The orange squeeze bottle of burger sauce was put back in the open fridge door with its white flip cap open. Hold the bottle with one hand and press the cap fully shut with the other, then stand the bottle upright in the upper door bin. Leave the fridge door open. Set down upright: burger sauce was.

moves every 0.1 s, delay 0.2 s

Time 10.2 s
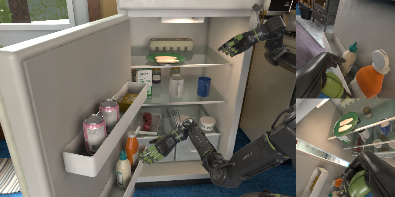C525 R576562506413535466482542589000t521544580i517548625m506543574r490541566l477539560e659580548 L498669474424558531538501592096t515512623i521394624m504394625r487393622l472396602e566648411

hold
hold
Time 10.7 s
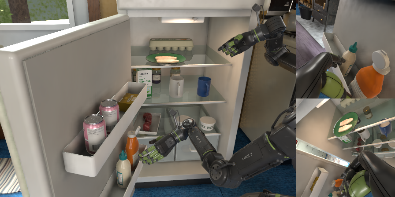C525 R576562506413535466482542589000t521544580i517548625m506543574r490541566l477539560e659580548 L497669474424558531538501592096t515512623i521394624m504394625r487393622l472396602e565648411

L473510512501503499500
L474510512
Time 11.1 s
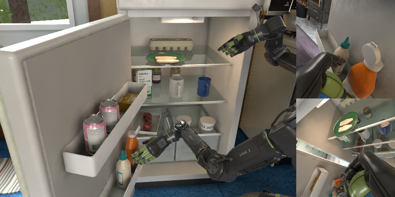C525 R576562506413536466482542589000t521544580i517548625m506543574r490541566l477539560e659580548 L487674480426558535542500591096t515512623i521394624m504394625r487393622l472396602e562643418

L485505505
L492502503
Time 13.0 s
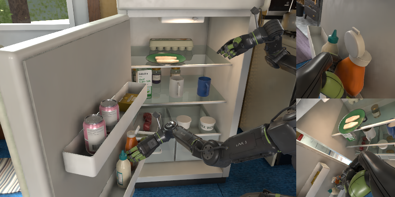C525 R575565504416536459473538588000t521544580i517548625m506543574r490541566l477539560e661583548 L479677484426558535543500590085t515512623i521413625m504411625r488411622l473417610e560637424

R499501498501497501500 Li500505500r500505500l500505500
R498502497501496501500 Lt500488503i500503500m500502500r500504500l500498500
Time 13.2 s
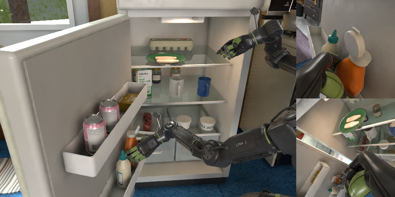C525 R574566503417536457470537588000t521544580i517548625m506543574r490541566l477539560e661584548 L479677484426558535543500590082t515512623i521416625m504414625r488415622l473418609e560637424

R496506494503492501500 Lt500475504i500509499m500505499r500502500
R493511492505487501500 L501497500t501463503i500515498m500509499r500504500
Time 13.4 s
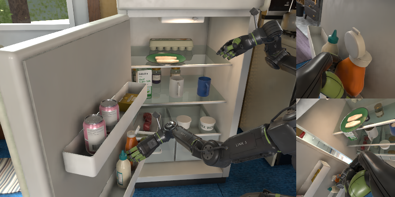C525 R574566503418536455468537587000t521544580i517548625m506543574r490541566l477539560e662585548 L479677484426558535543500590081t515512623i521417626m504414625r488417622l473421609e560637424

R491513490506484502500 L501488499t501464501i499519497m500510498r500506499
R491513490506483502500 L501477499t501467500i499521497m500513498r500507499l500502500
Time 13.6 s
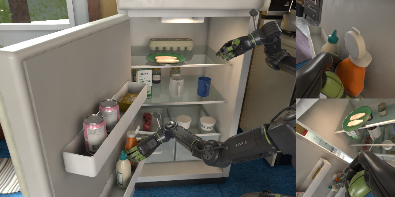C525 R573567502420536452464535586000t521544580i517548625m506543574r490541566l477539560e662586548 L479677484426558535543500590075t515506625i521417625m504414625r488417622l473418609e560637424

R492512489507483502500 L502465499t502468500
R492512489507484503500 L504459499e492499492
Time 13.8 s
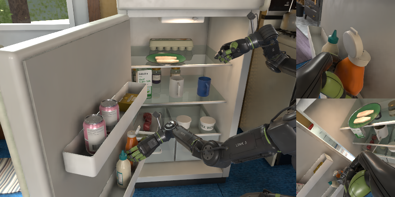C525 R571571500426538444453531583000t521544580i517548625m506543574r490541566l477539560e664590548 L480676484426558535543500590071t514501625i521417625m504414625r487416622l473418609e560638423

R491512489506484503500 L507458499500501500500r501507499
R491513490506484502500 L511462497500504500500
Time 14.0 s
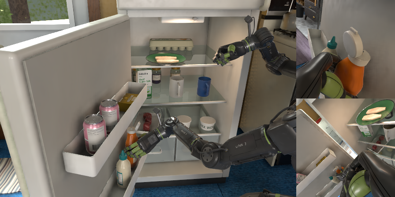C525 R569574497435540435440525576000t521544580i517548625m506543574r490541566l477539560e664595548 L480667483426558535543500590070t515501625i520417625m504415625r487416621l473419609e559638421

R491513489506484502500 L525475493500509500500
R491512489506483502500 L539486489500514501500
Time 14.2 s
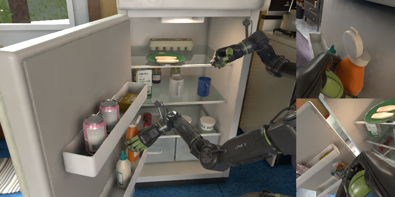C525 R568576495440541431433521571000t521544580i517548625m506543574r490541566l477539560e664596547 L481660483427558535544500590070t515501625i520417625m504415625r487416621l473420609e558638420

R491512489506483502500 L546491490500518501500e507522458
R491512489506484502500 L545491493500519500500e505516461
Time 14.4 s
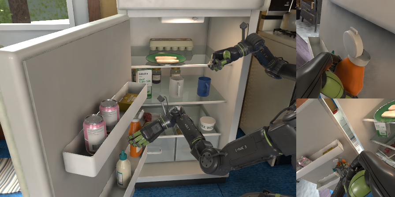C525 R566580492451544425422516561000t521544580i517548625m506543574r490541566l477539560e663599547 L488655481430558542552500586070t515501625i520418625m504415625r487417621l473420609e559644410

R491513488506484502500 L544492497500518500500e506512468
R491512489506484502500 L543492500500518500500e506509473
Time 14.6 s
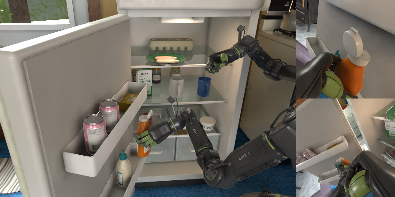C525 R564583490460547421415513551000t521544580i517548625m506543574r490541566l477539560e660601546 L498653480436558551563501578070t515501625i520418625m504415625r487417621l473420609e560648401

R491512489506484502500 L543491503500519500500t500469500r501507500e505506477
R491512488506484502500 L542491505501519500500e504504480
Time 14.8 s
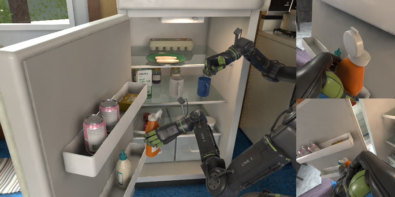C525 R562586487469550419409509540000t521544580i517548625m506543574r490541566l477539560e657603545 L508652479444558559573501569070t515501625i520418625m504415625r487417621l473420609e562650395

R491513488506483502500 L542492505501518499500e503503482
R491513488506483502500 L541492504500518499500e502502484
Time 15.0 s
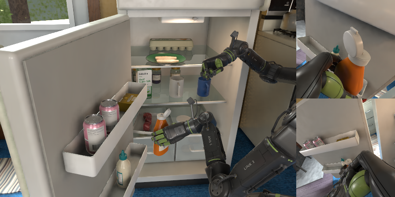C525 R561589485479553418405506529000t521544580i517548625m506543574r490541566l477539560e653604543 L518650480453558566582501558070t515501625i520418625m504415625r487417622l473420609e563651391

R491514487506484502500 L541492504500519500500e501501485
R491515486506485502500 L540491504500518500500e500501487
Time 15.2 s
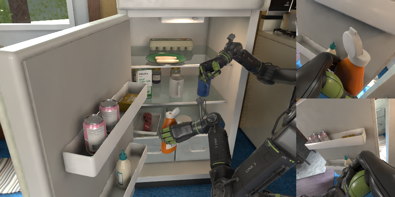C525 R559592482488557418402504517000t521544580i517548625m506543574r490541566l477539560e649605542 L527649482462558572589500546070t514501625i520418625m504415625r487417622l473420609e564652387

R494522483505488502500 L537492504500517500500e499500491
R496527481504491502500 L533492504500515499500e499499493
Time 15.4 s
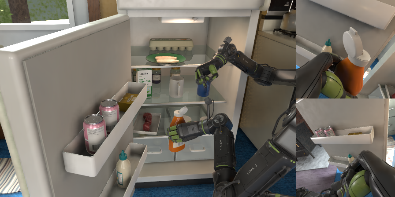C525 R557596479497560420400502505000t521544580i517548625m506543574r490541566l477539560e644606540 L536647483472558577594501533070t514502625i520418625m504415625r487417622l473420609e564652384

R499524484 L524494503500511499500e499499495
R500516489501499500500 L516495501500507500500e499499497
